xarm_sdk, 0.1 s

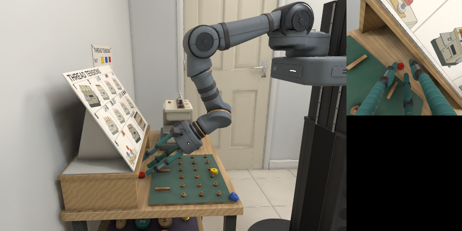R 642 130 46, 81 0 -58, 58 0 81, 41. Base. Camera 561 832 413, -2 -96 -26, -100 2 -2
arm.set_servo_cartesian([641.6, 130.1, 45.5, 125.4, -0.1, 89.8])
arm.set_gripper_position(270)
base.move(0.0, 0.0, 0.0)

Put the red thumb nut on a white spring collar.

arm.set_servo_cartesian([646.6, 129.8, 42.5, 125.7, -0.1, 90.0])
